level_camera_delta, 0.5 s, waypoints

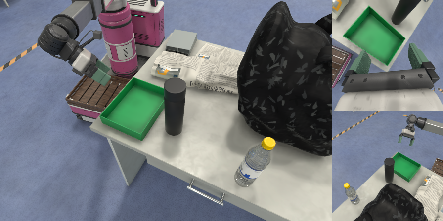R -219 505 564, 71 70 -9, 26 -38 -89, 94. Camera 720, -1 78 62, 100 1 0

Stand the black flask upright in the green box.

R589529489512546454500
